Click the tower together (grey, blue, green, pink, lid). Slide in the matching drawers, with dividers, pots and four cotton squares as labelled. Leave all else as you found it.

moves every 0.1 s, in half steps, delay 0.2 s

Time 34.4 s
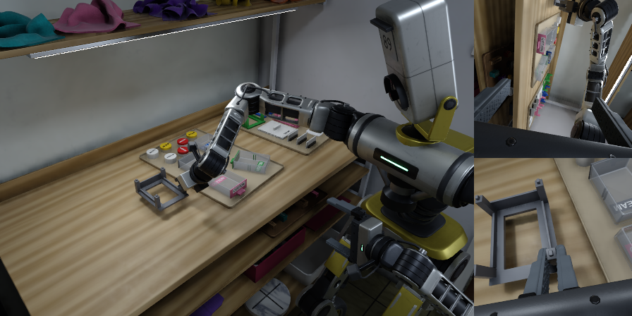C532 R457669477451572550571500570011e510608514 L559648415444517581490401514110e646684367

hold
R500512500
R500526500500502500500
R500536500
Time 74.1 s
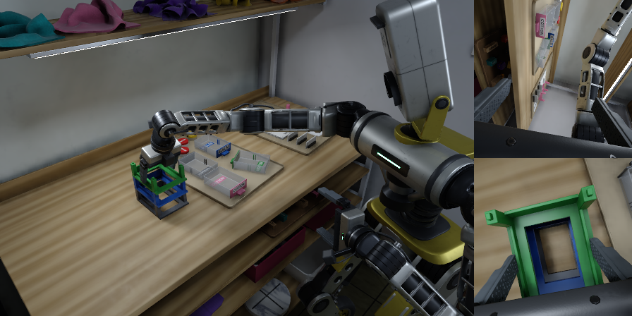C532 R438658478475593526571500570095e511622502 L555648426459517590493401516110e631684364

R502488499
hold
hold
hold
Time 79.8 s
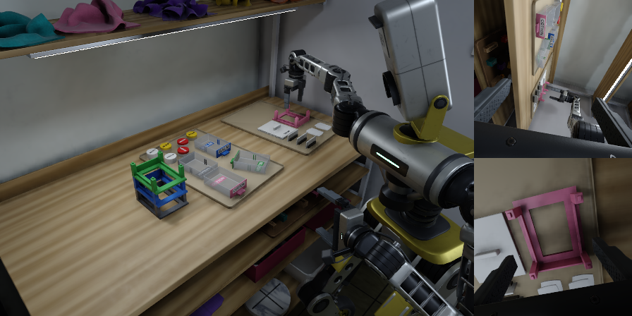C532 R566663631500600500565500576102e593611564 L555648426459517590493401516110e632684364

R500542500e506528501
R500564500e502540499
R500574500
R500564500502498499500
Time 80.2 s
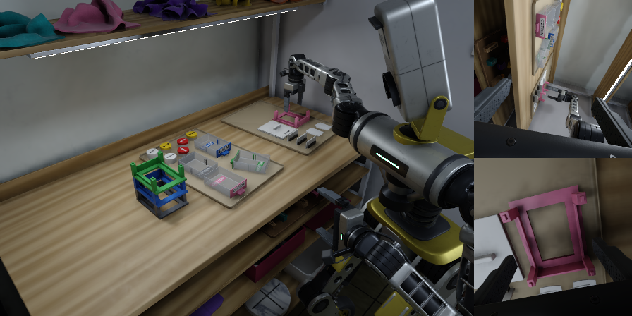C532 R566671631500600500565500576102e594616564 L555648426459517590493401516110e631684363

R500546500
R500524500
hold
hold
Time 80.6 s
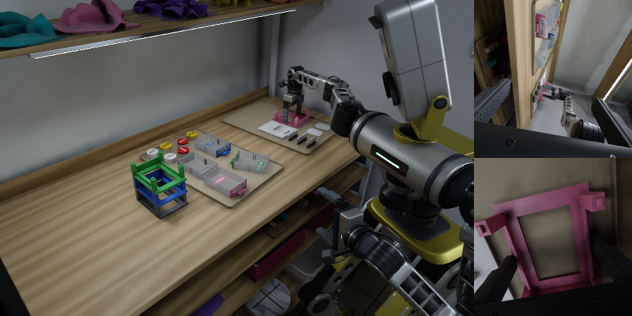C532 R566681631500600500564499576102e593621564 L555648426459517590493401516110e631684364

R500500500500500500488
hold
hold
hold
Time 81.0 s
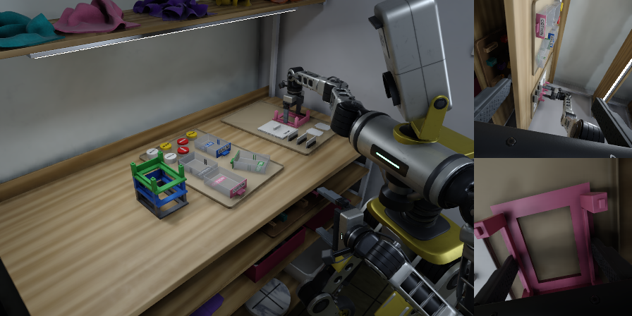C532 R566681631500600500564499577095e593621564 L555648426459517590493401516110e631684364

R500496500500500500494
R499476498
R497456495
R486450483496498501500
R467452467491496504500
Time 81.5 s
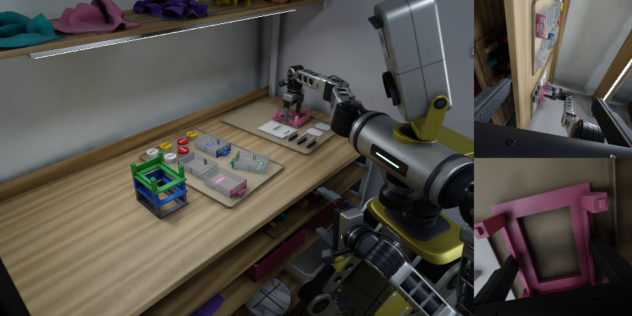C532 R566677630500600501564499576095e594619564 L555648426459517590493401516110e631684364

R445448446484494509500
R429440428480492509500
R418434416476492512500e494490502
R415432411476490512500e487486502
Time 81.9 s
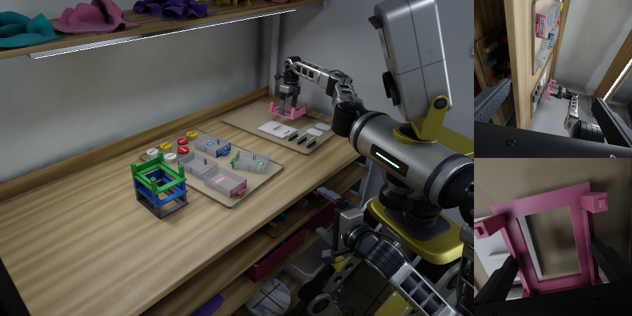C532 R555665620496599490561510579095e596614564 L555648426459517590493401516110e631684364

R416432410479486512500e488464501 Le506496501
R418436409482480513500e490450500
R422446403494466512500e496460498 Le496506501
R426456398506450513500e500478497
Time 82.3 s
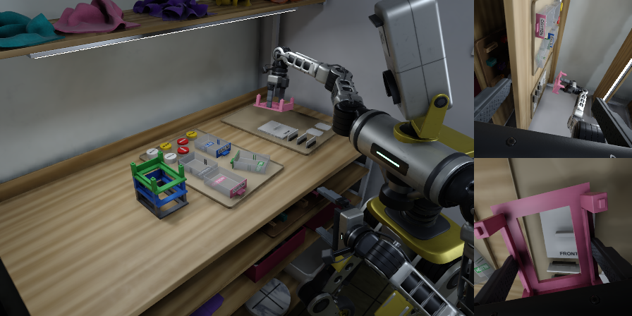C532 R540652603490597477553525581095e594610564 L555648426459517590493401516110e632683364

R432466394519436513500e502492499
R435470391529426516500e500496500
R437472390532422517500e488496501
R435472391532420517500e472498502
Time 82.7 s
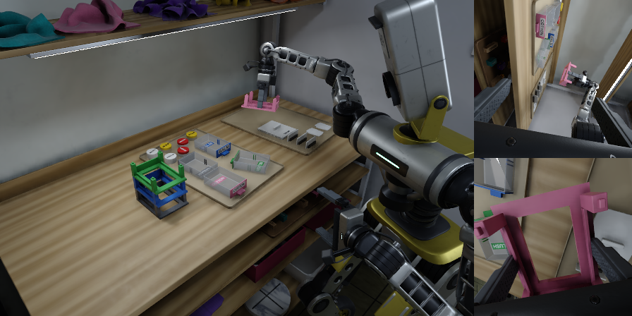C532 R523643578490598483507518598095e594604563 L554648426459517590493401516110e632684364

R434474390532420517500e456504504
R434472390532420517500
R434472390532422517500
R431472389532422514500
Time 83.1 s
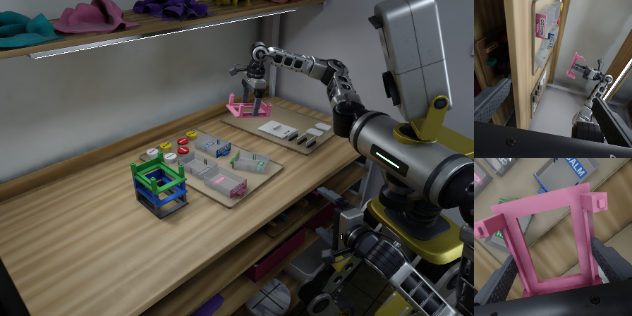C532 R509637554483599500449492586095e586604564 L555648426459517590493401516110e632684364

R430470388532422514500
R432470386532422517500
R432470386532422517500
R432470386533422516500
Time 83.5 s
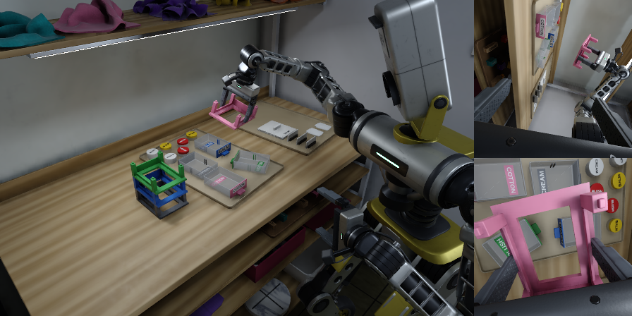C532 R494630530469595510414468539095e566606562 L554648426459517590493402516110e632684364

R431472385533422516500
R432472384532422514500e391528435 Le499500498
R433484388525424504500
R433500395521428492500
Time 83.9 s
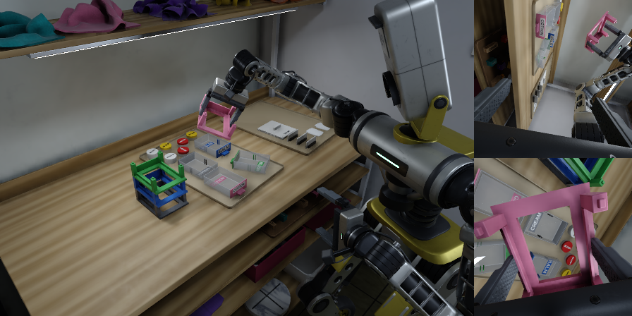C532 R479624505453588509413456477095e541613550 L554648426459517590493402516110e632684364

R436532406515434470500
R439554418511442450500e426486406 Le502500499
R447560435508454445500e440468408 Le502500499
R455550451506462449500e452462409
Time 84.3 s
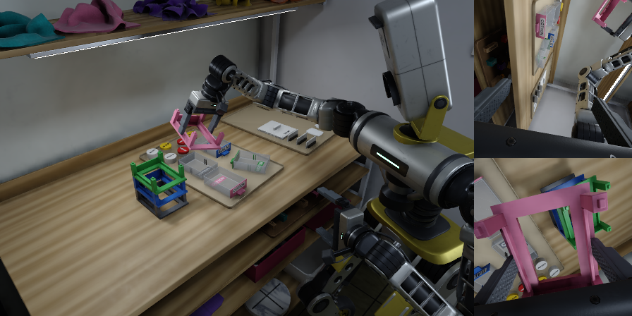C532 R465630485471596500429478433095e523614531 L554648426459517590493402516110e632684364

R471536466503474463500e463470423
R482520481502486479500e479480449
R493510493500494490500e494490477
hold
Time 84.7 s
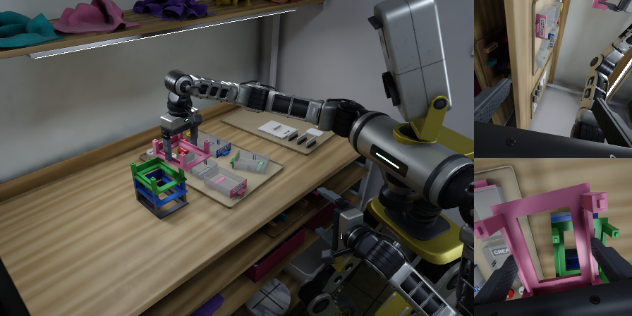C532 R458638477499600500441499419095e515608515 L554648426459517590493401516110e632683364

R500500500
R500498500500500500500
R500500500
hold
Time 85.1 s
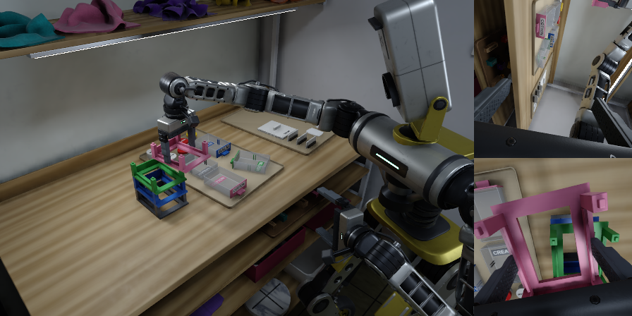C532 R458638476500600500442500418095e514607514 L555648426459517590493401516110e631684363

B500500507
B500500521
R500500497 B500500539
L500500497 B500500553
R500500497 B500500562
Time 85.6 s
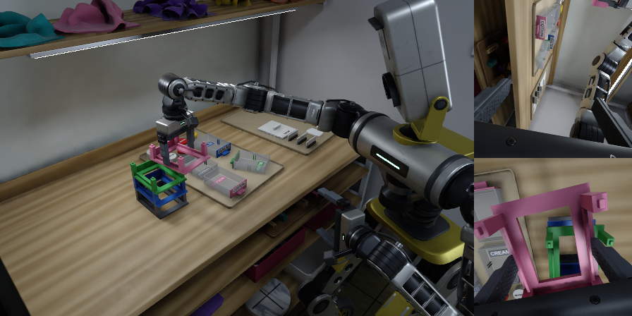C532 R457638470500600500445500416095e511607508 L555648423456517588492402516110e636684364

B500500566
R499500498 B500500565
B500500558
R500498500 B500500547
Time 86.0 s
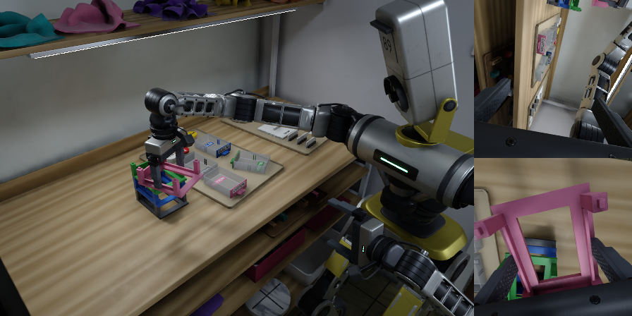C532 R455638443500600500460500409095e503607492 L560648413442517580490402514110e647684367

B500500532
R500500503 B501500514
R499500506 L500500503 B507500502
B521500498
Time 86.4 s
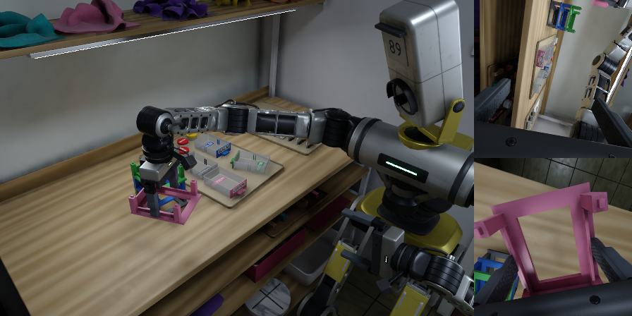C532 R457638418500600500474500404095e497607473 L565648405431517570488401512110e658684372

B537500499
L497502495 B549500500
B555500501
B555500501
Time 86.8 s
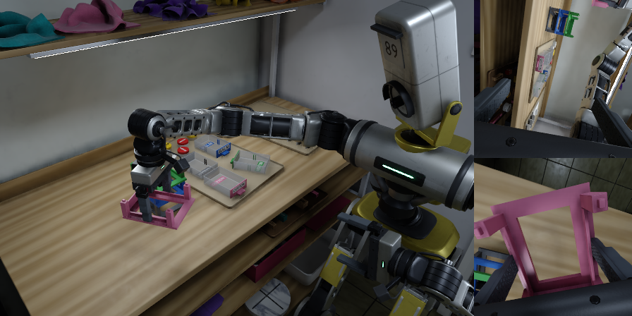C532 R449638412500600500473500404095e487607465 L557648397431517570488401512110e648684363

B550500500
B540500500
B526500500
B510500499
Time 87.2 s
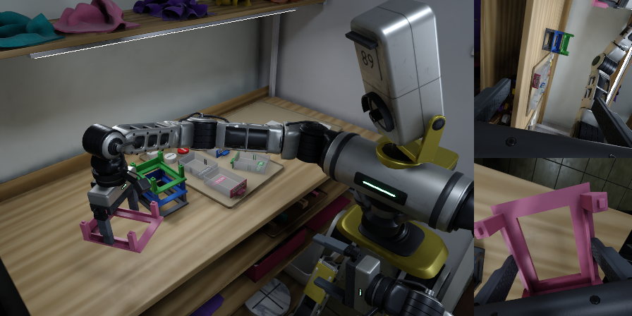C532 R433639396500600500474500404095e472607449 L541648381431517570488401512110e633684348

B500500491
B497500478
R500500503 L498500501 B499500463
B500500450
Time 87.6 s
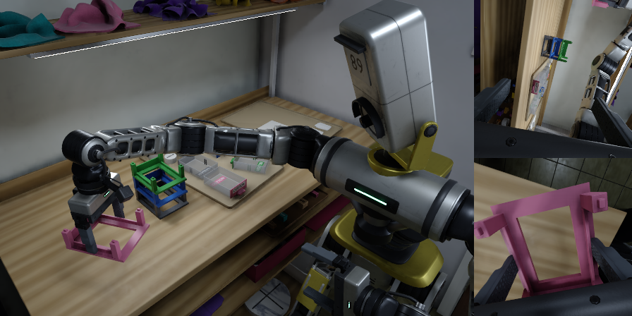C532 R430638395500600500472500404095e471607451 L537648379432517571488401513110e629684345

R500500503 B501500440
B500500432
B500500427
L501500502 B500500426
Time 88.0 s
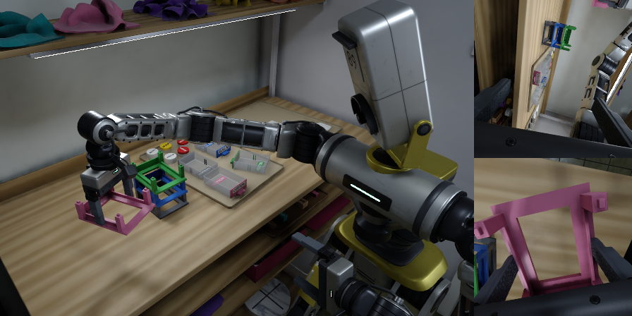C532 R428638422500600500457500410095e478607472 L532648388444517581490401514110e616684340

B501500429
R500500500 B501500434
B500500442
B500500454
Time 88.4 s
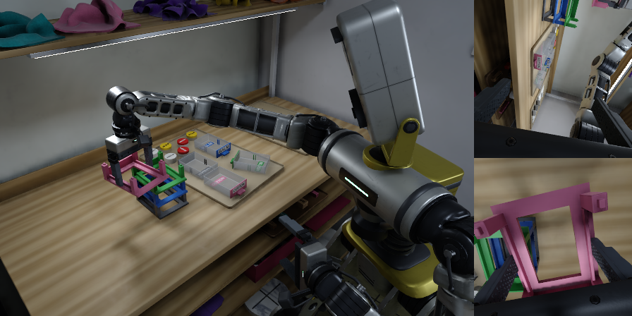C532 R433638457500600500439500421095e492607495 L527648402463517591494401516110e599684336

B500500467
R499500496 B500500481
hold
R499498496 L500500497
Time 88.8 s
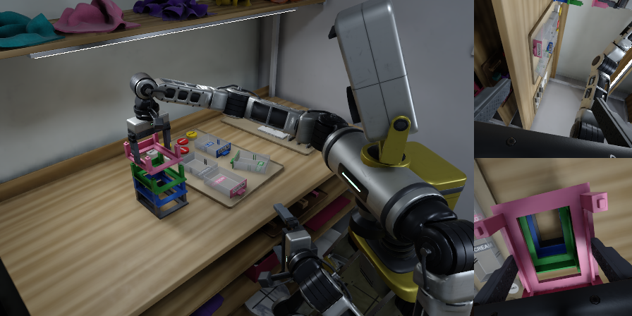C532 R439638477500600500429500429095e501607505 L525648411475517595496401517110e590684336

hold
hold
hold
R501516502
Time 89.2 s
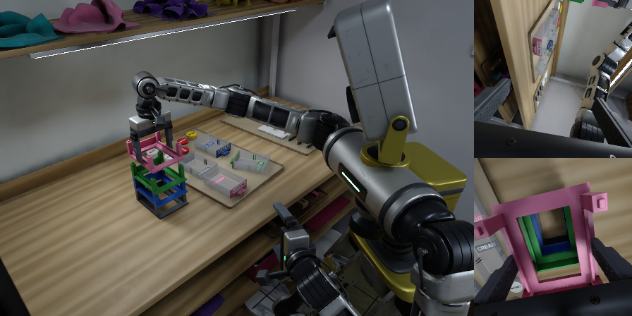C532 R439638477500600500429500430095e501607505 L525648411475517595496401517110e590684336

R503530505
R503528505
R501514502
R500506500
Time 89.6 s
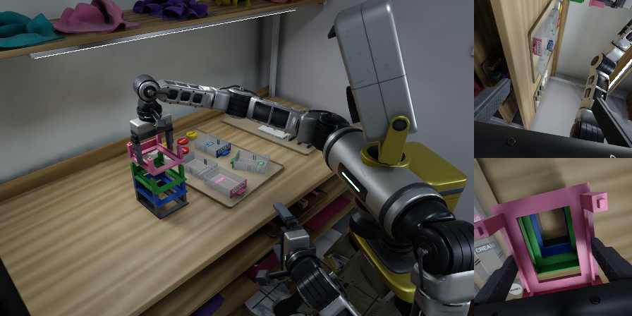C532 R439642478500600500429500430095e502610506 L525648411475517595496402517110e590684336

hold
hold
hold
R498500501
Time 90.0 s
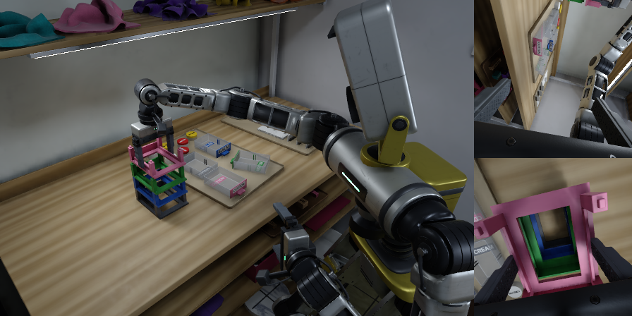C532 R439644478500600500429500430095e502610507 L525648411475517595496401517110e590684336

R496502501
R497510500
R500516500
R500520503
R500524503
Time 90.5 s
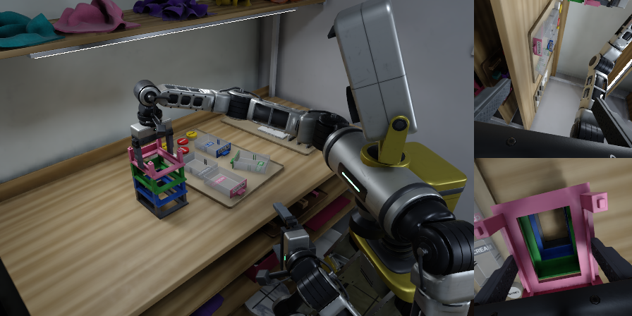C532 R439646478500600500429500430095e502611507 L525648411475517595496401517110e590684336

R498532504502500496500
R499542506
R499544506
R499544506
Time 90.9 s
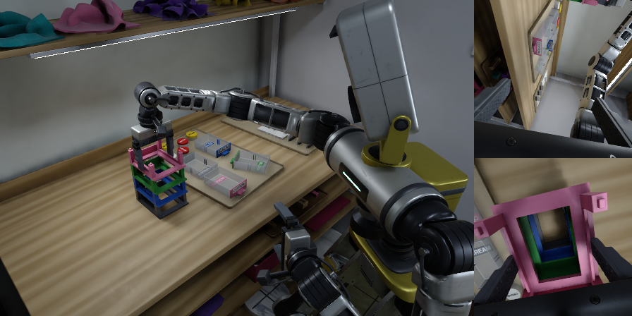C532 R439646478500600500429500430095e502611507 L526648410475517595496401517110e590684336

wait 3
R499542506
R498532504
R500520503
R500504503502500499500
R501490502500500500500
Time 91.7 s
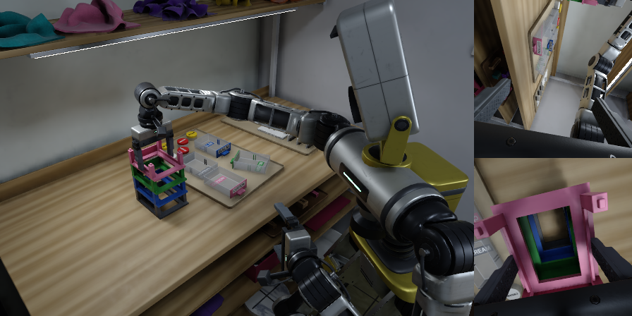C532 R439646478500600500429500430095e502611506 L526648410475517595496401517110e590684336

R500486500
R500486497
hold
hold
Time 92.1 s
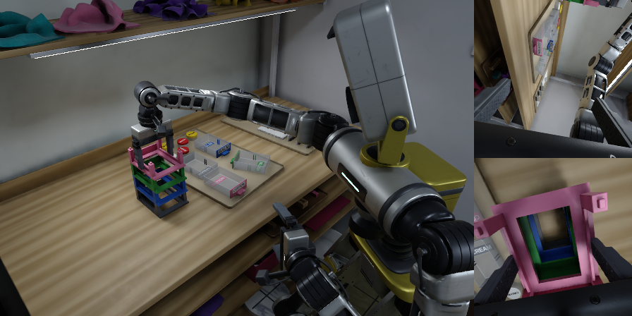C532 R439645478500600500429500430095e502611507 L525648411475517595496402517110e590685336

hold
R500504500
R500510500
hold
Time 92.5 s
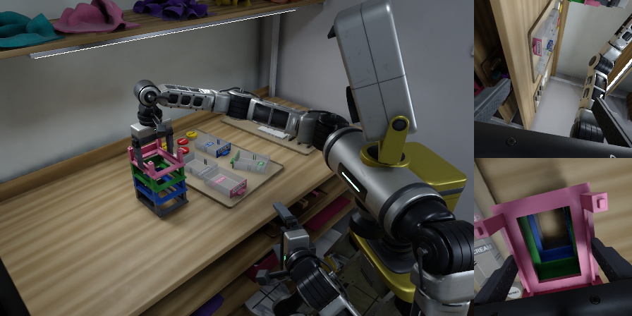C532 R439645478500600500429500429095e502610507 L525648411475517595496401517110e590684336

R500504500500500500510
R500500500500500500507
hold
hold
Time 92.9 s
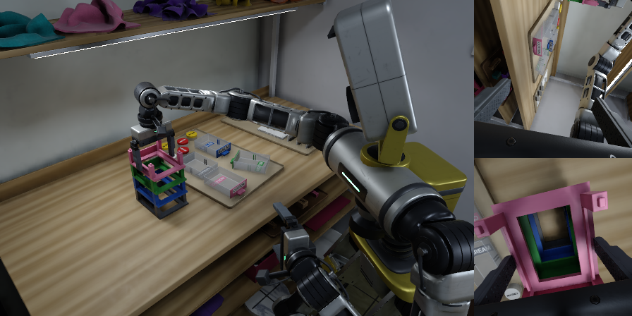C532 R439646478500600500429500429104e502611507 L525648411475517595496401517110e590684336

R500500500
R500486500
R500468500
R502436499e497458490
R503412500e498440484
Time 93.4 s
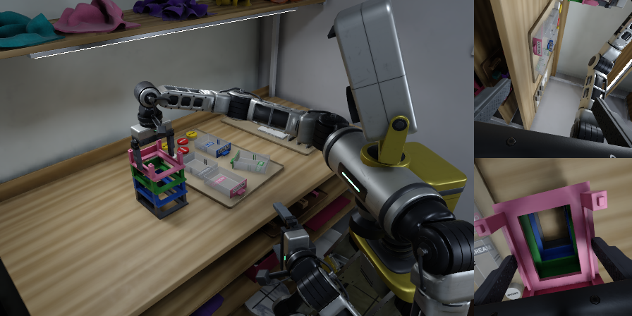C532 R439644478500600500429500430102e502609506 L525648411475517595496401517110e590684336

R508408511501504504500
R517422524501508512500
R532448548503514525500
R546474568504522534500
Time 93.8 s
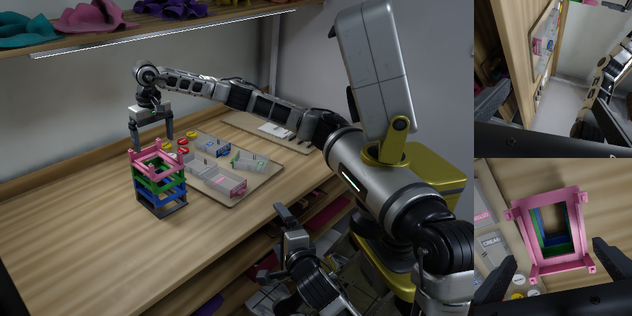C532 R440626479498600500428498431102e503599506 L525648411475517595496401517110e590684336

R559500583505528538500
R566520590507530537500
R567546587504530527500
R564570580503530515500
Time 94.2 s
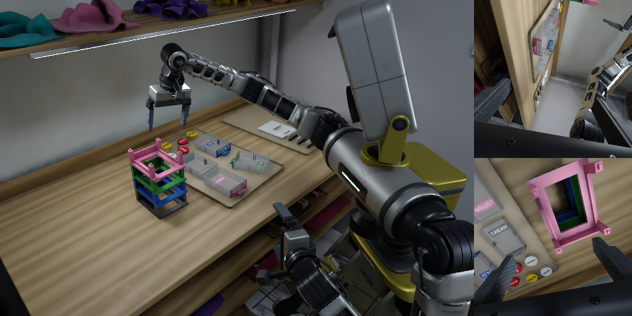C532 R450622495473596506420481444102e522605528 L525648411475517595496401517110e590684336

R560588575499532506500
R561596572498532501500
R561598572497530500500
R561596572497530500500e595514523
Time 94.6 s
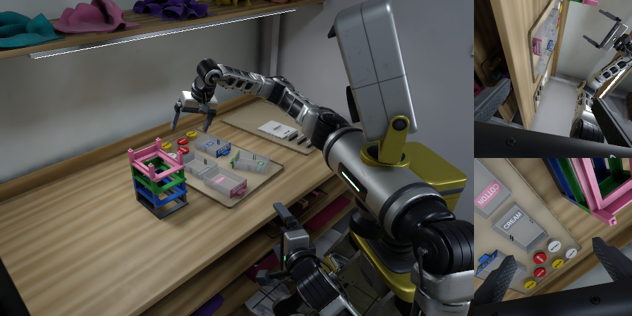C532 R464638512465593515411472464102e544613540 L525648411475517595496401517110e590684336

R566582576496532498500e591514514 Le497502500
R572562581495532496500e588512506
R579538591493530493500e587508502
R587522598493530490500e584506497
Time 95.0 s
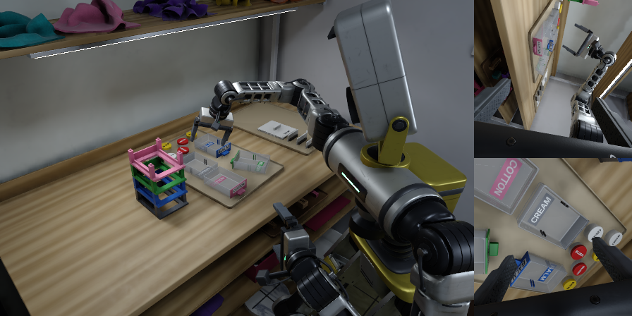C532 R478657528470593520405473486102e563615543 L525648411475517595496401517110e590684336

R590512600490530490500e580506492
R590508600489530488460e566506490
R592506602490532490460e558502488
R590508600490532490460e548502488
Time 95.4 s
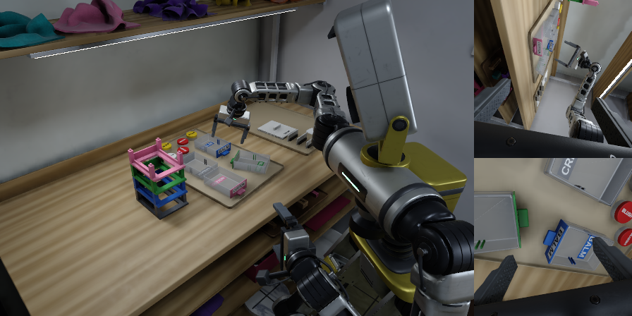C532 R494661546479596520403477506102e577616542 L525648411475517595496401517110e590684336

R590508600489530491466e541502488
R590508600487530492500e530496491
R590508600488532494500e520500493
R589506598488532494500e506498498
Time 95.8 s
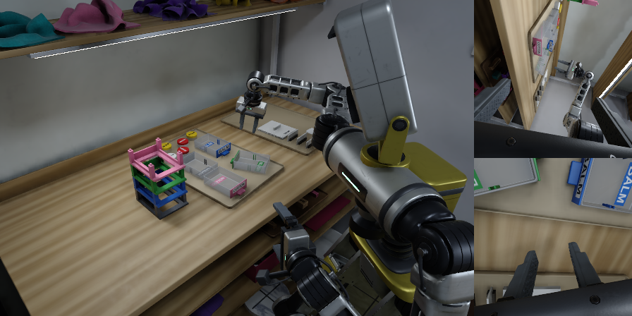C532 R516663570491599514406487533032e590617539 L525648411475517595496401517110e590684336

R587506598488530494500e492494503
R585506596488530494500e477496506
R571504580489526495500
R554504562493520497500
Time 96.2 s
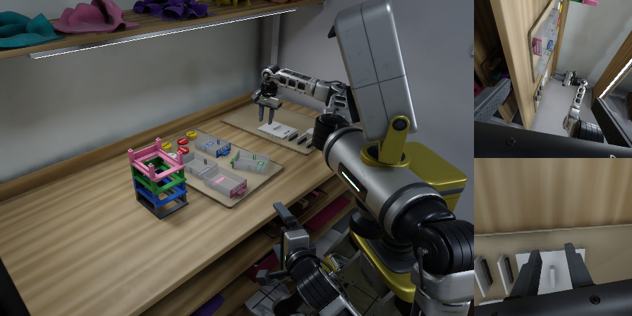C532 R536665592498600505416495555032e588617540 L525648411475517595496401517110e590685336

R532504538496512498500
R511500519
R500500507
hold
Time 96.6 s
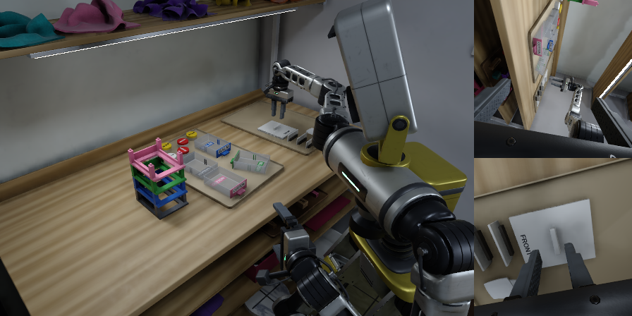C532 R546666603500600499424500565032e583615541 L525648411475517595496401517110e590684336

R500500500
hold
hold
R498524501
R500550503
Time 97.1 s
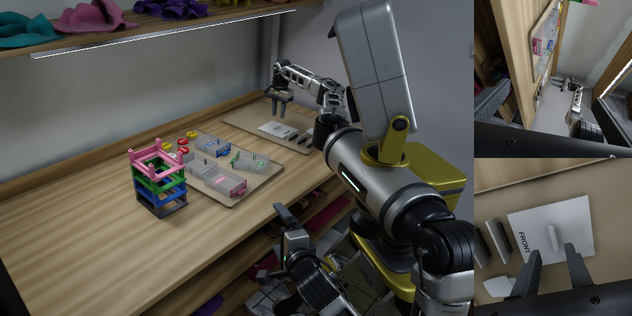C532 R546665603500600500424500565032e583615541 L525648411475517595496401517110e590684336

R500566503
R498564501500500503500
R499544498
R500522500500500500500
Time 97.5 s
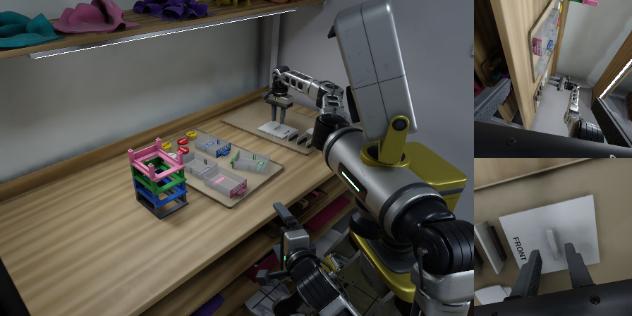C532 R546676604500600500424500565032e582619541 L525648411475517595496401517110e590684336

hold
hold
hold
R500500500500500500474
